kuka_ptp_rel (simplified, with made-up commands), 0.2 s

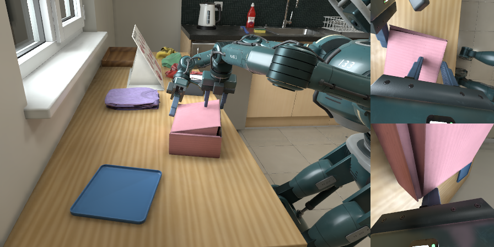R joints 93 26 -108 59 -36 50 4, 632 -66 57, 16 71 -69, -19 71 68, 0. L joints 107 16 -103 88 109 -64 -21, 482 -44 112, 8 -32 -94, -100 -2 -8, 45. Torso joints 259. Base. Camera 521 907 488, 6 -90 -43, -100 -8 4

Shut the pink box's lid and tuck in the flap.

R: PTP_REL {A1 -0.07, A2 -0.07, A3 0.03, A4 -0.19, A5 0.04, A6 0.09, A7 -0.07}
R: GRIP(0.1)
L: PTP_REL {A1 -0.85, A2 -0.35, A3 0.52, A4 -1.62, A5 1.48, A6 -1.26, A7 -1.21}
L: GRIP(45.5)
